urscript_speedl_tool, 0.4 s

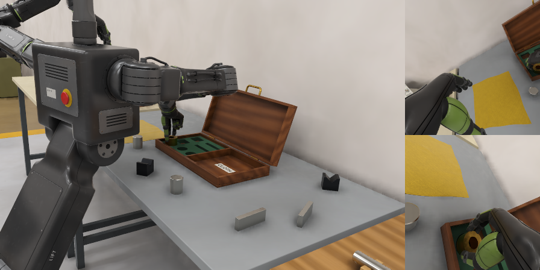R -115 466 1480, 3 100 -1, 21 1 98, 39, tips 15 20 124, 25 71 125, 6 76 125, -10 43 56, -22 42 51. L -416 117 1550, 0 100 0, -67 0 -74, 96, tips 15 12 123, 21 -106 124, 4 -106 125, -13 -107 122, -28 -104 102. Base. Camera 522, 1 29 96, 100 -4 0

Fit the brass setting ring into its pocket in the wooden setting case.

speedl(in_tool([0.003, 0.000, 0.011, 0.00, 0.00, 0.00]), a=5) # right
rq_move(191) # right
set_thumb([0.000, 0.000, 0.000]) # right
set_index([0.000, 0.000, 0.000]) # right
set_middle([0.000, 0.000, 0.000]) # right
set_ring([0.000, 0.000, 0.000]) # right
set_little([0.000, 0.000, 0.000]) # right
speedl(in_tool([0.000, 0.000, 0.000, 0.00, 0.00, 0.00]), a=5) # left
rq_move(0) # left
set_thumb([0.000, 0.000, 0.000]) # left
set_index([0.000, 0.000, 0.000]) # left
set_middle([0.000, 0.000, 0.000]) # left
set_ring([0.000, 0.000, 0.000]) # left
set_little([0.000, 0.000, 0.000]) # left
set_base([0.000, 0.000, 0.000])
